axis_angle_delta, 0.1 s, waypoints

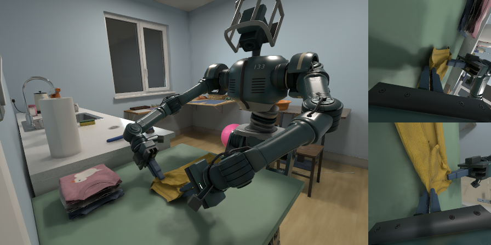R 607 -49 864, -1 78 -63, -1 63 78, 5. L 602 70 863, 1 -79 -61, 0 -61 79, 4. Base. Camera 918 419 1182, -66 -71 -23, -72 69 -5

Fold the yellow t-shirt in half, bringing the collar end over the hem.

right position: 0.0 0.1 0.0; rotation: 1.00 0.03 0.01 0.6; gripper: 0.0
left position: 0.0 0.0 0.0; rotation: 0.99 0.11 -0.01 0.5; gripper: 0.6
base: 0.0 0.0 0.0
